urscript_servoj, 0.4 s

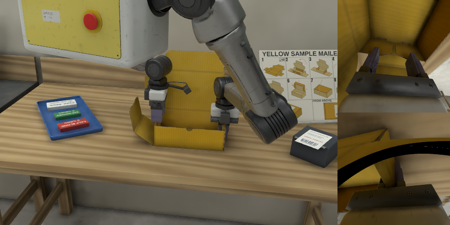R joints 19 29 -45 94 34 -89 20, 432 -197 33, 0 0 -100, 35 -94 0, 9. L joints 51 21 -95 106 50 -83 20, 349 21 88, 0 0 -100, -93 -36 0, 66. Torso joints 492. Base. Camera -663 -528 608, 82 41 -41, 46 -89 2
servoj([0.3374, 0.5029, -0.7791, 1.6485, 0.5863, -1.5501, 0.3471]) # right
rq_move(230) # right
servoj([0.8886, 0.3702, -1.6566, 1.8455, 0.8640, -1.4500, 0.3491]) # left
rq_move(76) # left
set_torso([0.492])
set_base([0.000, 0.000, 0.0000])

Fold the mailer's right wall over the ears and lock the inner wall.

servoj([0.3294, 0.4928, -0.7881, 1.5972, 0.5749, -1.5114, 0.3305]) # right
rq_move(238) # right
servoj([0.8858, 0.3706, -1.6593, 1.8481, 0.8622, -1.4506, 0.3518]) # left
set_torso([0.490])
set_base([0.000, 0.000, 0.0001])
